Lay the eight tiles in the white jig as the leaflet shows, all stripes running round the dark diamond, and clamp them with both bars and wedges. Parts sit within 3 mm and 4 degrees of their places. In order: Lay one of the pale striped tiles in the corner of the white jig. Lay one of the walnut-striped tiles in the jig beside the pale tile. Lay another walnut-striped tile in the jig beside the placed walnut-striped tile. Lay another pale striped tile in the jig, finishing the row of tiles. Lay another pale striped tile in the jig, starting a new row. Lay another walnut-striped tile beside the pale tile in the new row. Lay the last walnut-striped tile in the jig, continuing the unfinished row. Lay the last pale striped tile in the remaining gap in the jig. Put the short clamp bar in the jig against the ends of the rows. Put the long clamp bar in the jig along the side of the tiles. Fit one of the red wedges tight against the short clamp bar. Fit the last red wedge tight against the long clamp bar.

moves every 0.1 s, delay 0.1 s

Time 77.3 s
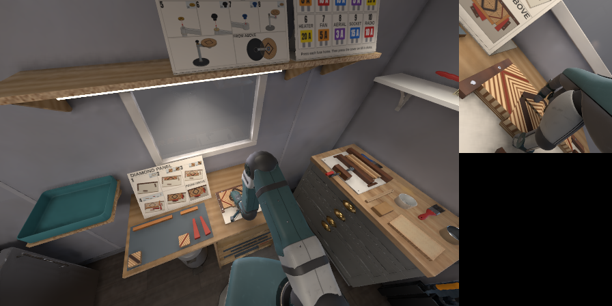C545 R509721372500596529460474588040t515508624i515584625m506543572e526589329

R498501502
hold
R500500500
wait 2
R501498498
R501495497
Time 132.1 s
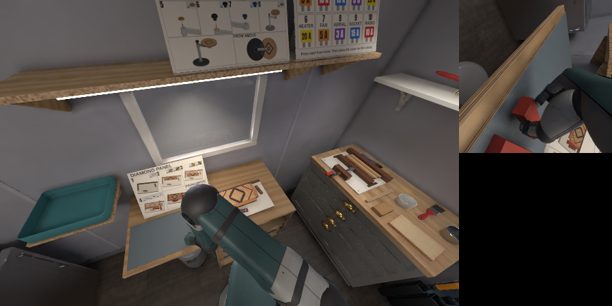C545 R455723323504580560403516484011t516528624i515566625m507544565e485584296

R515467509498496487500m500501498
R525472515496497485500
R534480519495498483500
R539486522494499483500
R541490524493499483500
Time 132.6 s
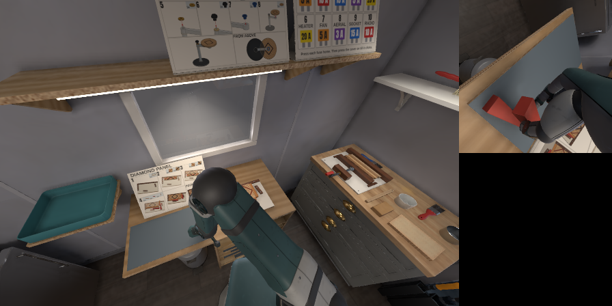C545 R466710329519580556410537478012t516528624i515566625m507545563e495569297

R543491526491499484500
R545491526490499484500
R545490527488499486500
R545490527487500487500
R546491527486500488500
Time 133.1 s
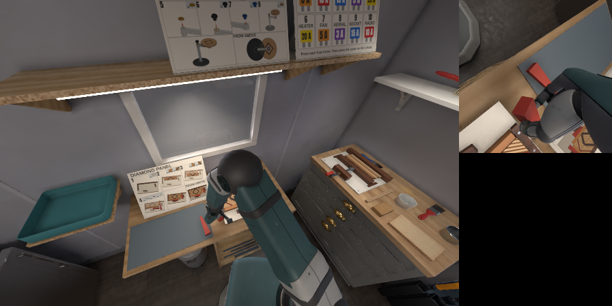C545 R492704342544580541426558466012t516528624i515566625m507545563e511564306

R546491526485499490500
R546491526484499491500
R545491526483500493500
R544492526482500495500
R543492525482500497500
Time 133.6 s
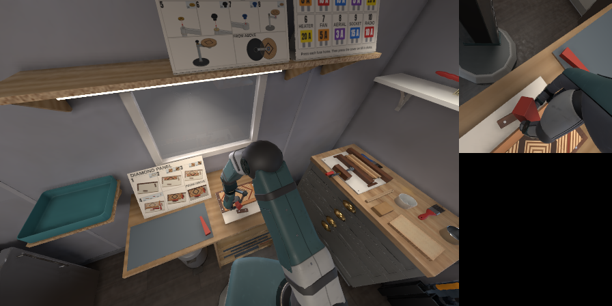C545 R515699354556580521436558450012t516528624i515566625m507545563e522567316

R542493524482500498500
R542494524482500500500
R541495524482500501500
R539497524483500503500
R537501523484500504500
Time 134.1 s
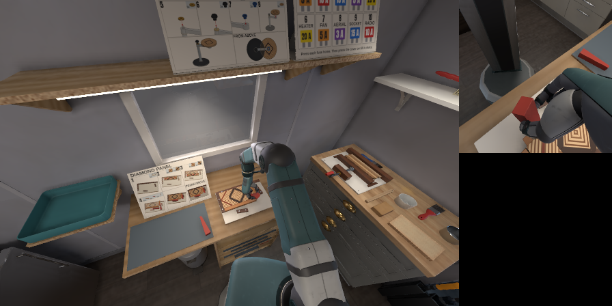C545 R540695367557582493437538432012t516528624i515566625m507545563e537583329

R533506520484500505500
R523510514488499504500
R511511508492499503500
R502507503
hold
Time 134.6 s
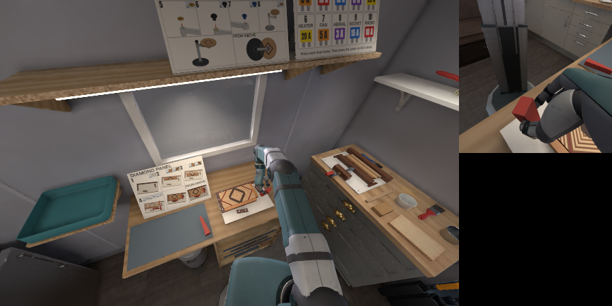C545 R556699376550582472436513425012t516528624i515566625m507545563e548610337

hold
hold
hold
hold
R500501500
R501502501499501499500
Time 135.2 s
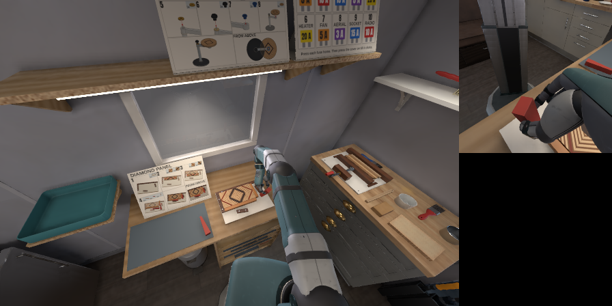C545 R556699376551582472436514425012t516528624i515566625m507545563e548610337

R501505503
R500508504
R500512502499500499500
R501515500
R504515498501500500500t500511497i502487496
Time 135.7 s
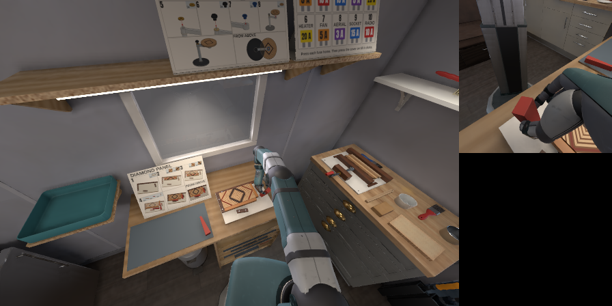C545 R556702377551581470435513425012t516528624i515566625m507545563e548618337

R507513494502500501500
R512511491502500502500
R515512488502500503500
R516515489503500503500
R515516490503501503500
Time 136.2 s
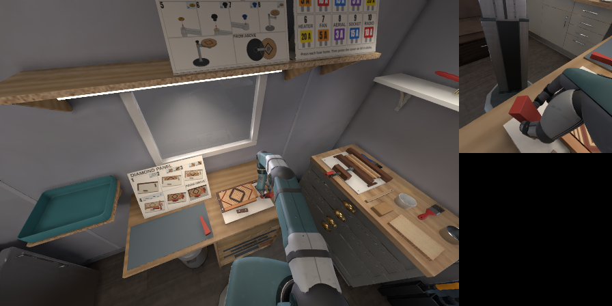C545 R562711373548583472434513426011t515528624i515564624m507545563e553615337

R512517491
R510519492501501502500
R508519495
R506516497501501501500
R504512498
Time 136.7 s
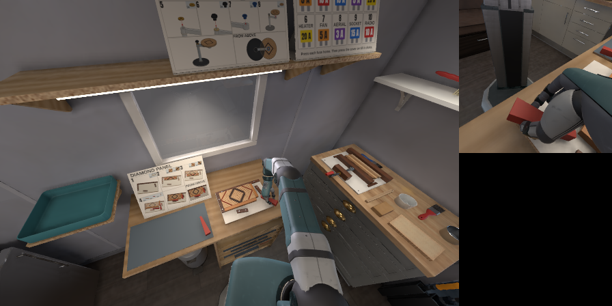C545 R567720369545585474433513427011t514528624i515564624m507545563e556617337

R502507499
R500503500
R500501500
hold
Rt502512497
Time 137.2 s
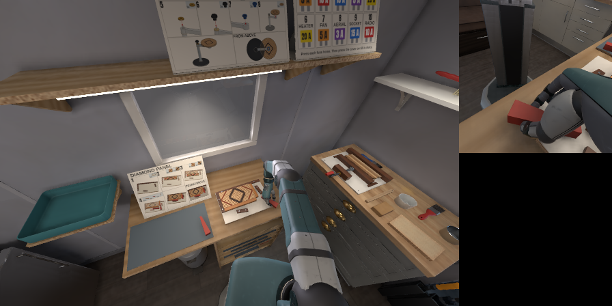C545 R569723368544586474432513428011t514528624i515564624m507545563e557620337

hold
R498500501
R496500502499500499500
R494500503498501498500
R492501504498501497500
R492501506498501498500
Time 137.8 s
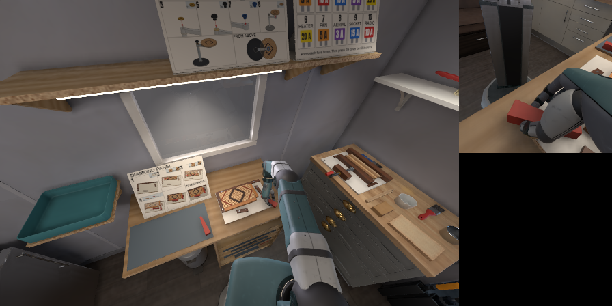C545 R567723369545585473432513428011t515528624i515564624m507545563e556622337

R493500508498501498500t501509498i501492498
R495500507t500503499i500497499
R497501504499500499500t500499500i500501500
R498501502t500497500i500503500
R499500501t500495500i500505500
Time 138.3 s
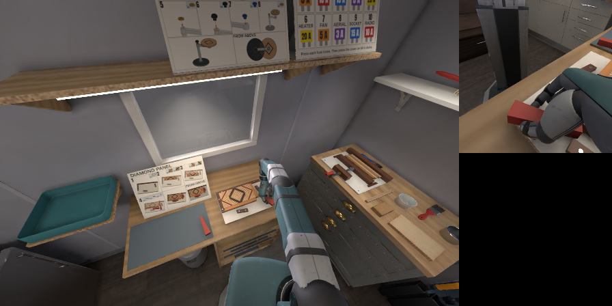C545 R564724372548582470432513428012t515527624i515565625m507545563e554631335

Rt500493500i500507500m500499505
Ri500505501m500498507
Ri500503501m500499508
Rt501499500m500500506
R501500499m500501504
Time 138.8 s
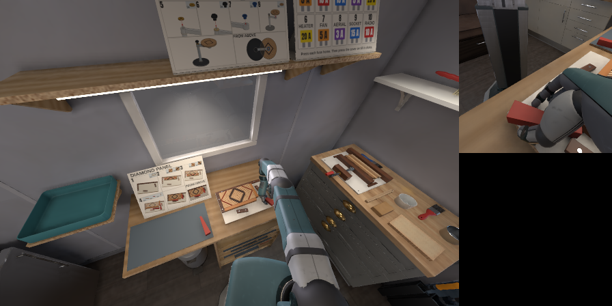C545 R564724373548582469432513428022t515520624i515573625m507543571e553632335

R503500497501500501500
R508499493502500502500m500500502
R512499490503499503500
R515499487503499504500
R516499486503499504500
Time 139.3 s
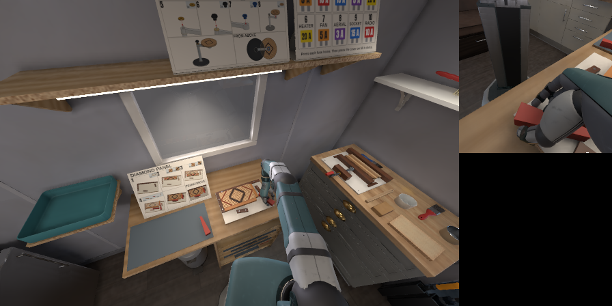C545 R568724369545585473432513428023t515520624i515573626m507543574e557621337

R513499489503500503500
R509499492502500502500
R505499496
hold
hold
